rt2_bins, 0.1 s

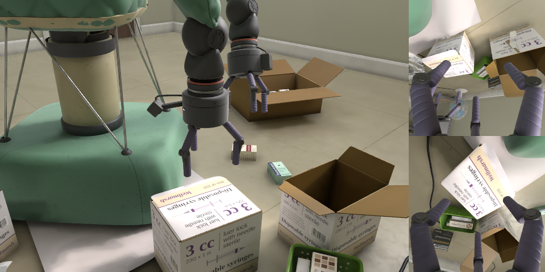R 351 -328 271, 1 0 -100, -48 88 0, 102. L 439 -134 299, 9 -40 -91, 76 62 -20, 102. Camera 389 -923 618, -6 90 -44, 100 7 0

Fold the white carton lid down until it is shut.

0 128 128 129 128 128 128 0 128 128 128 128 128 128 0
